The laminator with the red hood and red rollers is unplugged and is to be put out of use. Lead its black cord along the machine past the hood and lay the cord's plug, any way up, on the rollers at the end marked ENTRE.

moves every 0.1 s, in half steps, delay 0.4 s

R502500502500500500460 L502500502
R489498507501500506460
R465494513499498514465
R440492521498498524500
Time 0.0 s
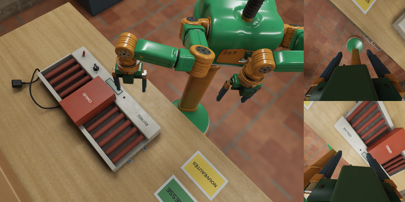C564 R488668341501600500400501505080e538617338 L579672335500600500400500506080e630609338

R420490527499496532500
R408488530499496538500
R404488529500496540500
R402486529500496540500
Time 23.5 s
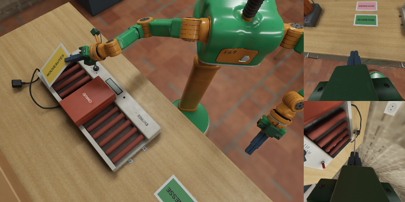C564 R415682381412547508453417471001e499665414 L595691291459575449421500562000e663628341

R470524479
R470524479
R470526477
R470526477
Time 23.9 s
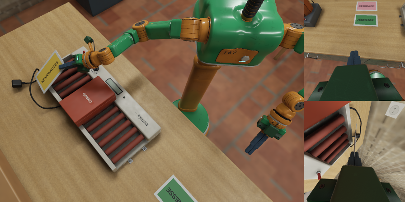C564 R409688376412547508453417471001e496665409 L594691291459576449421500562000e663628341

R470526477
R470524479498500502500
R472518482
R479514486
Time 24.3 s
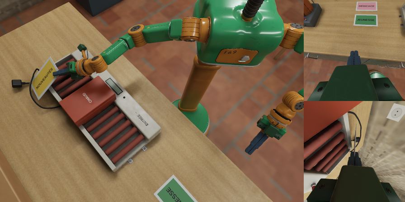C564 R402693371412547508453417471001e492663401 L594691291459575449421500562000e663628341

R487500491495498507500
R496486496489496515500
R500478500488496519500
R500476500486496519500
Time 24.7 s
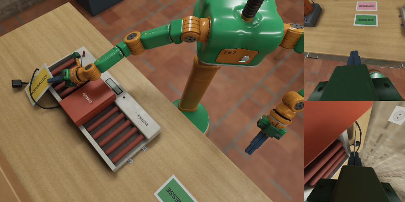C564 R395699365412546508453416472001e490661386 L594691291459576449421500562000e663628341

R500476500486496521500
R500474498486494521500
R502470500488494521500
R502468502488494519500
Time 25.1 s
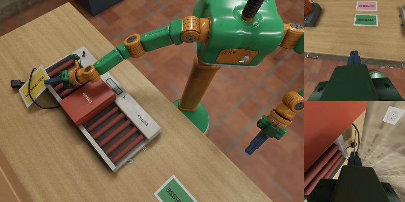C564 R393697364407538503463410477001e491663390 L594691291459576449421500562000e663628341

R502464502486494519500
R504462502486494521500
R504462504486494521500
R504464504486494519500
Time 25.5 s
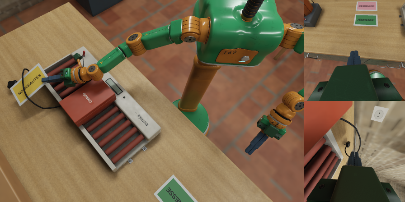C564 R392692364403524497477404485001e492665394 L594691291459576449421500562000e663628341

R504466504486494519500
R504468502487496517500
R504478502493498513500
hold
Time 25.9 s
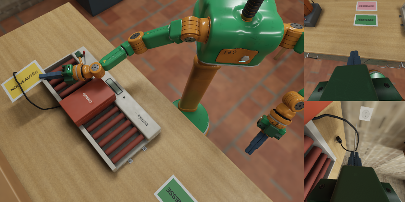C564 R392685364401510491491401494001e494667397 L594691291459576449421500562000e663628341

hold
hold
hold
R506494503
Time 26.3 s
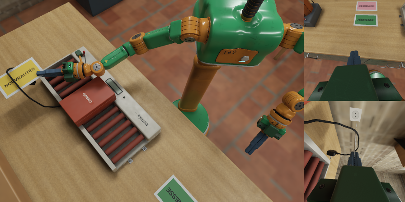C564 R392680364401500488500400500001e495669397 L594691291459576449421500562000e663628341

R508492503
R508492503
hold
hold
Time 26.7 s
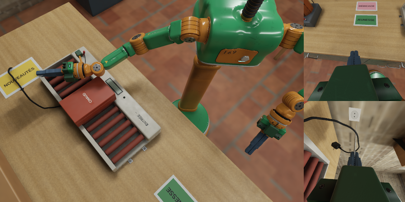C564 R392680364401500488500400500001e495669397 L594691291459576449421500562000e663628341

hold
hold
hold
hold
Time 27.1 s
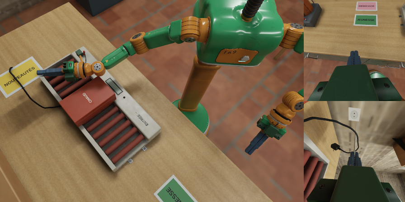C564 R393680364401500488500400500001e495669398 L594691291459576449421500562000e663628341

hold
hold
hold
hold
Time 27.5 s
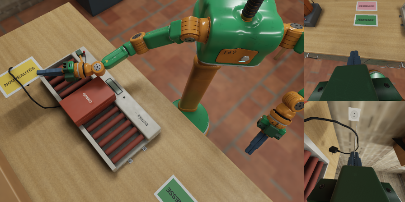C564 R392680364401500488500400500001e495669398 L594691291459576449421500562000e663628341

hold
hold
hold
hold
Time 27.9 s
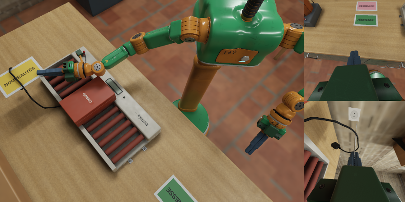C564 R392680364401500488500400500001e495669398 L594691291459576449421500562000e663628341

hold
hold
hold
hold
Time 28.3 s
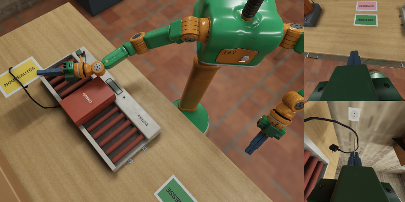C564 R392680364401500488500400500001e495669398 L594691291459576449421500562000e663628341

hold
hold
hold
hold
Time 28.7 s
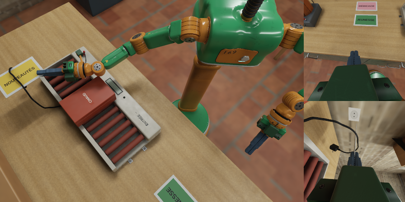C564 R392680364401500488500400500001e495669398 L594691291459576449421500562000e663628341

hold
hold
hold
hold
